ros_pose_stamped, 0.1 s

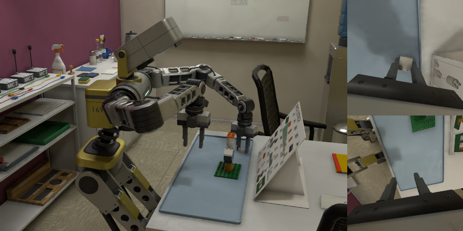R 323 -207 190, 0 0 -100, 99 -15 0, 46. L 526 158 20, 0 0 -100, 88 -48 0, 31. Base. Camera 411 -1484 742, -12 94 -33, 99 13 1
right_pose: {position: {x: 0.3231, y: -0.2065, z: 0.1904}, orientation: {x: 0.760, y: 0.650, z: -0.001, w: 0.001}}
right_gripper: {position: 0.0465}
left_pose: {position: {x: 0.5264, y: 0.1577, z: 0.0204}, orientation: {x: 0.859, y: 0.512, z: -0.001, w: 0.000}}
left_gripper: {position: 0.0307}
base: {forward: 0.0000, left: 0.0000, turn_left: 0.000}

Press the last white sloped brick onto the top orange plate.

right_pose: {position: {x: 0.3232, y: -0.2063, z: 0.1904}, orientation: {x: 0.760, y: 0.650, z: -0.001, w: 0.001}}
left_pose: {position: {x: 0.5264, y: 0.1577, z: 0.0201}, orientation: {x: 0.859, y: 0.512, z: 0.000, w: 0.001}}
left_gripper: {position: 0.0006}
base: {forward: 0.0001, left: 0.0000, turn_left: 0.000}
